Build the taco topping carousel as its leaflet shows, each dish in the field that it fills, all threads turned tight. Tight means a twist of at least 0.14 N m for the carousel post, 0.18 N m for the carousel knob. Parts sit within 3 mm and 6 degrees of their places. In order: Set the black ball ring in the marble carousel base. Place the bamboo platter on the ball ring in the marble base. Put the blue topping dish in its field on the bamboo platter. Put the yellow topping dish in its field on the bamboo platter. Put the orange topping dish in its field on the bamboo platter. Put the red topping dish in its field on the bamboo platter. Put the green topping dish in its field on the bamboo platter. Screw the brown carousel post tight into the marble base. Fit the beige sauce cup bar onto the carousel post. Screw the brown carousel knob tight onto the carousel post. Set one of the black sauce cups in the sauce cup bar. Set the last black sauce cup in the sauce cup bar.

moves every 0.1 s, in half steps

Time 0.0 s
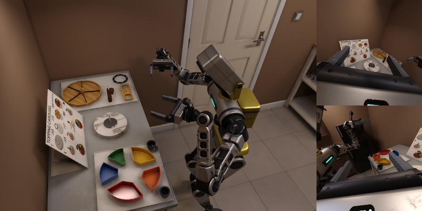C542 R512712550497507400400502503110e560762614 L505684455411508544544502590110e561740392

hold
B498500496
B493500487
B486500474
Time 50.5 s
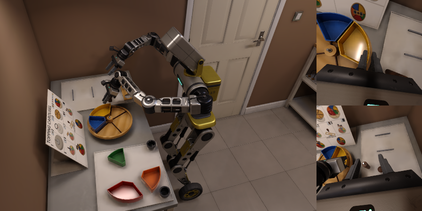C542 R424738594433570473462500593052e498715669 L421765550447582480466501594013e496730506

L530454457
L543474434
L555490417500498500503
L562504410
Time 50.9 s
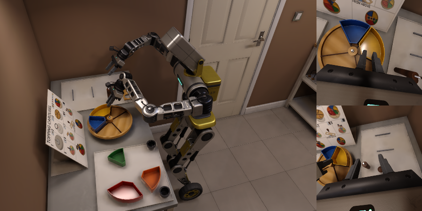C542 R424738594433570473462500593052e498715669 L432760535446582480466501594016e497730488

L563510411
L563516411
L560516411
L562518410
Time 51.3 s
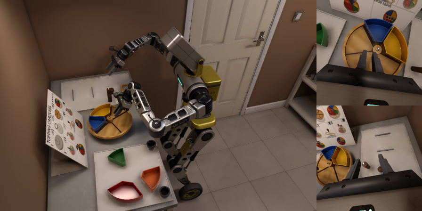C542 R424738594433570473462500593052e498715669 L445763515446582480466501594016e505734466

L562518410
L563516411
L561516412
L560516411
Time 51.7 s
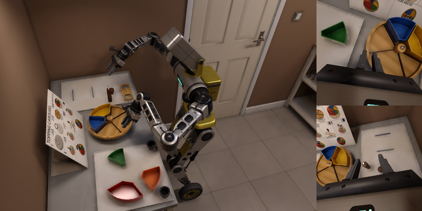C542 R424738594433570473462500593052e498715669 L459766495446582480466501594016e521736447

L562518410
L561516412
L561514412500498500503
L561516412
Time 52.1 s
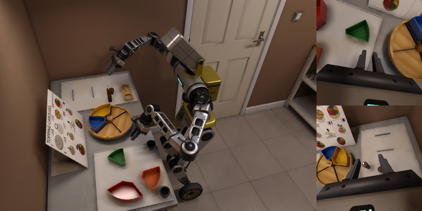C542 R424738594433570473462500593052e498715669 L473769476446582479465501594019e544736433

L561516412
L561514412
L560514411
L560514411
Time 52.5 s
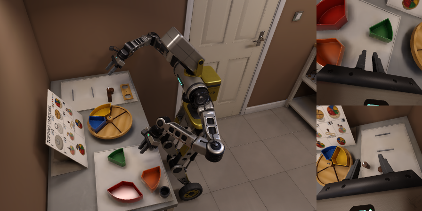C542 R424738594433570473462500593052e498715669 L486773456446582479465501594019e572728427

L560514414
L553516421
L544518433
L527518454
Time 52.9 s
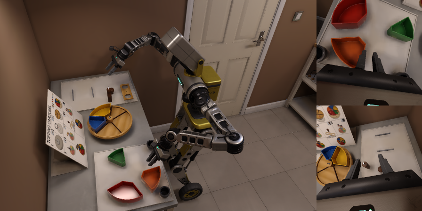C542 R424738594433570473462500593052e498715669 L497776440446582479465501594019e593717431

L513516475
L504508489
L502502496
hold
hold
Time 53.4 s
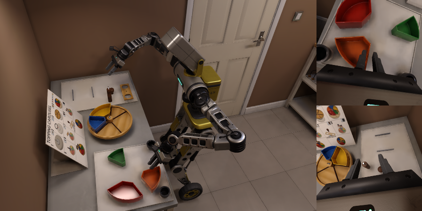C542 R424738594433570473462500593052e498715669 L498778438447582479465501594019e596716432

hold
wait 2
L497510500503500500500
L494522499
L490536497
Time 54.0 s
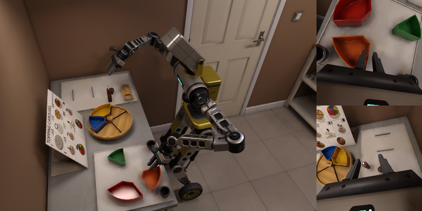C542 R424738594433570473462500593052e498715669 L497781438446582480465499594019e595716431

L489542496
L492536496
L495524496
L497512500
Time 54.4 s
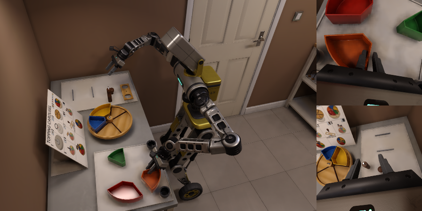C542 R424738594433570473462500593052e498715669 L495788437446582480465500594019e591719430

hold
L500500500
L500500500500500500481
hold
hold
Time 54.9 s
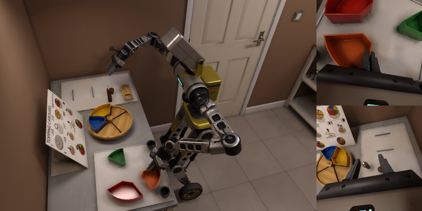C542 R424738594433570473462500593052e498715669 L495788437446582480465500594003e591719430

L500500500
hold
hold
L500488500500502500500
L497474502500504500500
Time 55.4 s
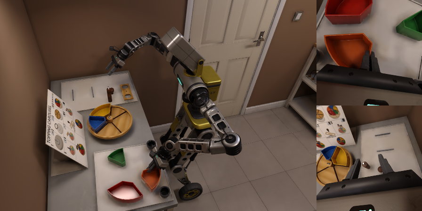C542 R424738593433570473462500593052e498715669 L495787437446582481466499594003e591719430

L485456519500510500500
L471446538498518501500
L464454548498526501500
L460468553500530500500
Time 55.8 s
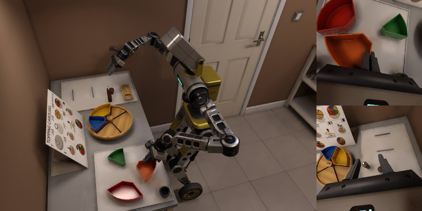C542 R424738594433570473462500593052e498715669 L489777445444582489481500598003e589720429

L458478557500532500500
L457480559500534500500
L455482563498536501500
L453484567498536501500
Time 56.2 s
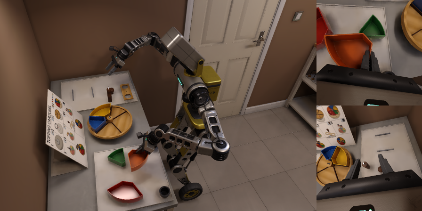C542 R424738594433570473462500593052e498715669 L479773459443582505508500600003e578726428

L450486569500534500500e432526497
L449486572500534500500e426522502
L449486572498536501500e421520508
L449488572498536501500
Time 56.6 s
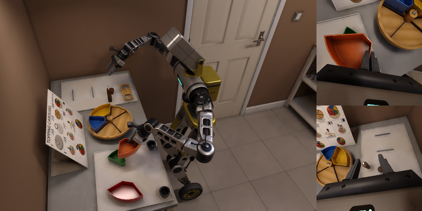C542 R424738594433570473462500593052e498715669 L468770475447582520535500594003e562732428

L449486572500534500500
L449484572500534500500
L448484573500536503500
L447486576500536503500
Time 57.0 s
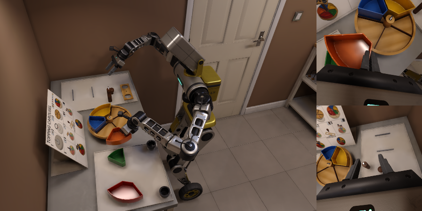C542 R424738594433570473462500593052e498715669 L456767491454582534559500581003e543735433

L451488573500534500500
L453488569500532500500
L456490561498526501500
L463494551498518501500
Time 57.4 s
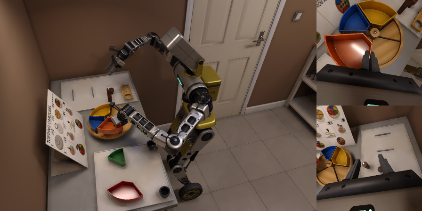C542 R424738594433570473462500593052e498715669 L446765506463582543576499565003e526737443

L474500535
L485504519501502502500
L493502508
hold
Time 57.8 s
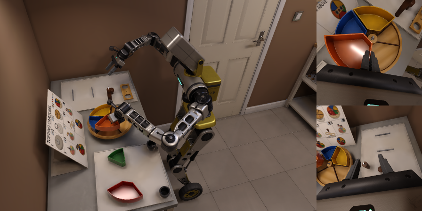C542 R424738593433570473462500593052e498715669 L443766510464582545577499564003e521737447

hold
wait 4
L500508500498500501500
L501520502498502501500
L501534502
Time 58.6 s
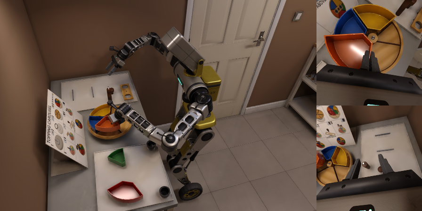C542 R424738594433570473462500593052e498715669 L443768510464582544577500563003e522738447

L500540500
L500532500
L502522499
L502516499
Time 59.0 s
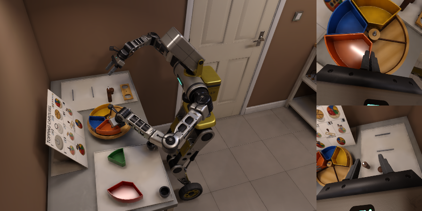C542 R424738594433570473462500593052e498715669 L443775510464582544578500563003e523741447

L500514500
hold
hold
hold
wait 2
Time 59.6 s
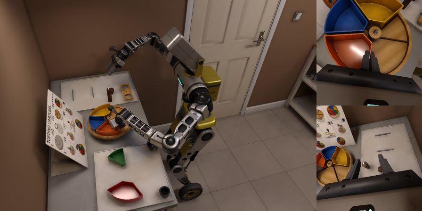C542 R424738594433570473462500593052e498715669 L443777510464582544578500563003e523742447

L500500500501500502510
hold
hold
hold
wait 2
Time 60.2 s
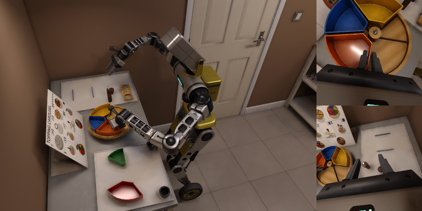C542 R424738594433570473462500593052e498715669 L443777510463581545578500563013e523742447

L500486500
L500470500
L502448499499500498500e492468496
L502434493
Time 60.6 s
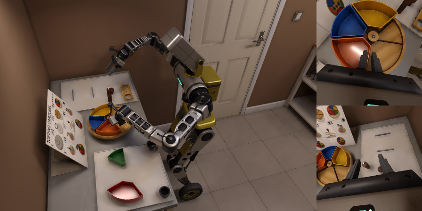C542 R424738594433570473462500593052e498715669 L443769510464582544578500563013e522739447

L511440471497500500500
L521458446496500498500
L532478420492500493500
L538494402491500492503
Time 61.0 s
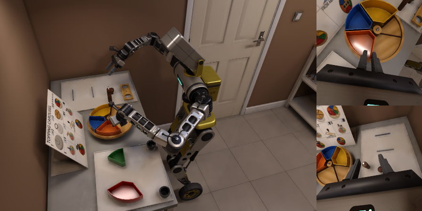C542 R424738594433570473462500593052e498715669 L449761496466585541577501563013e527733442

L541508395491502492500
L542516394491502492500
L542518394491500492500
L541518395491500492500
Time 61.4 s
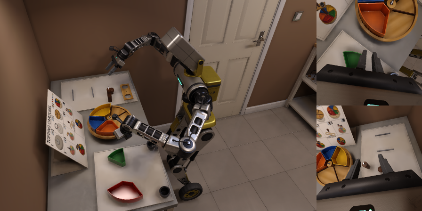C542 R424738594433570473462500593052e498715669 L458764473471589535578500563016e540732434

L541518395492500493500
L541518395492500493500
L541518395491500492500
L542518397491500492503
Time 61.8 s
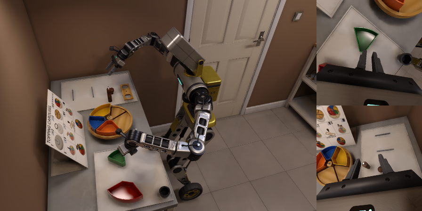C542 R424738594433570473462500593052e498715669 L467768449476592530578500562016e550731430

L542518397491500495500
L541518395491500495500
L541518395492500493500
L540520398492500493500
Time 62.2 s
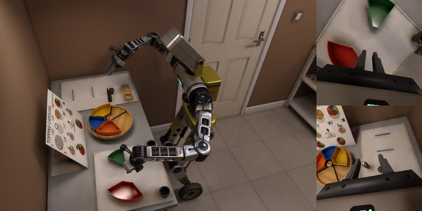C542 R424738594433570473462500593052e498715669 L476772426480595525578500562019e556730429

L536520406492500493500
L532520420494500495500
L520520447
L509518473
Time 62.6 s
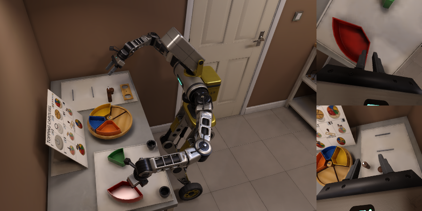C542 R424738594433570473462500593052e498715669 L482776411483596522578500562019e557730428

L503510490
hold
hold
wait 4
L498510501
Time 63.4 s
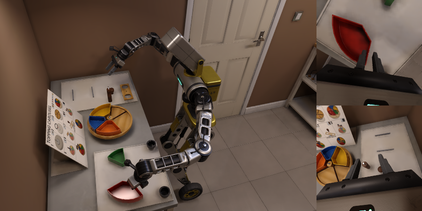C542 R424738594433570473462500593052e498715669 L482777411483596521578500562019e557730429

L497522502
L496536505
L495546506
L496540505e501504502
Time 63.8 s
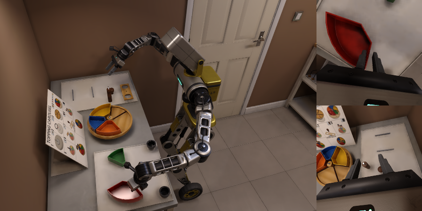C542 R424738594433570473462500593052e498715669 L482784412483596521578500562019e557732429

L498526501
L500512500
hold
L500500500
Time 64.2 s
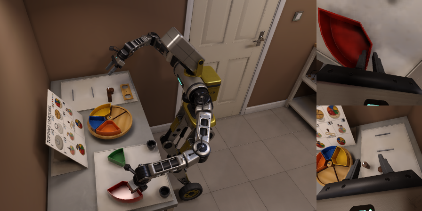C542 R424738594433570473462500593052e498715669 L481788412483596521578500562019e557733429

L500498500500500500481
hold
hold
hold
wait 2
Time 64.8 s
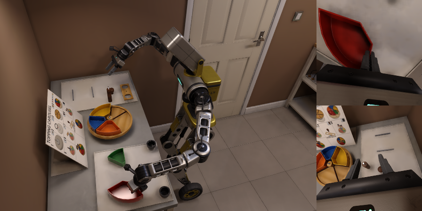C542 R424738594433570473462500593052e498715669 L481788412483596521578500562003e557733429

L498488501500498500500
L496476505500496500500
L491466527500494503500
L485460552500490503500
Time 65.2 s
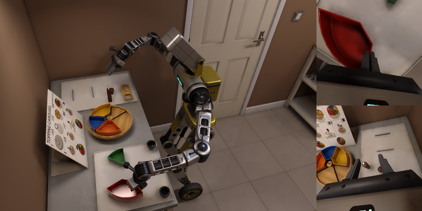C542 R424738593433570473462500593052e498715669 L480784414483596521576500565003e558731429

L480462566501478502500
L478470573501468502500
L477476578501464502500
L475476585501462502500
